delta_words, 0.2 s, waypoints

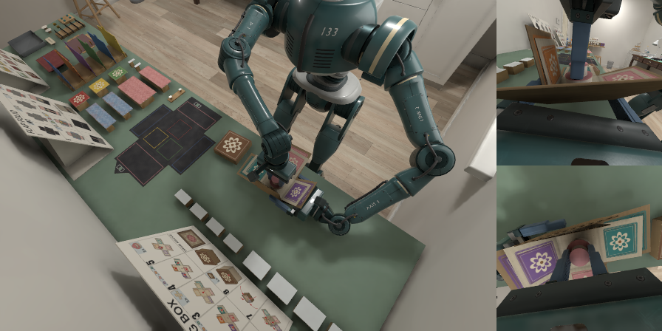R 34 727 356, 2 100 1, -78 1 63, 32. L 57 758 346, -77 2 64, 64 11 76, 110. Base. Camera 1643, -7 87 49, 100 8 0

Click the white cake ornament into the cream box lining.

R right 3 down 22 near 1 tipnear 1 cw 1 tipleft 1 close 5 L left 13 up 1 away 7 tipaway 2 tipright 4 B500500500
